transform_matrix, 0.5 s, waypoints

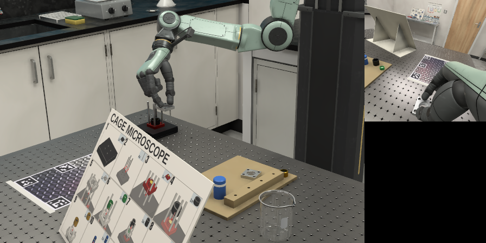R 505 -180 133, 2 43 -90, 100 1 3, 8, tips 19 39 149, 21 77 150, 8 54 79, -13 50 69. Camera 1519 1018 660, -63 -69 -36, -73 68 -3
matrix: -0.024 0.999 0.022 0.505 0.905 0.012 0.426 -0.180 0.425 0.030 -0.905 0.133; gripper: 0.008; thumb: 0.019 0.039 0.149; index: 0.021 0.077 0.150; middle: 0.008 0.054 0.079; ring: -0.013 0.050 0.069

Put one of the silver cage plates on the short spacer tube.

matrix: 0.021 0.999 0.031 0.484 0.907 -0.032 0.421 -0.257 0.421 0.019 -0.907 0.137; gripper: 0.000; thumb: 0.020 0.046 0.147; index: 0.022 0.070 0.148; middle: 0.008 0.054 0.078; ring: -0.013 0.050 0.070
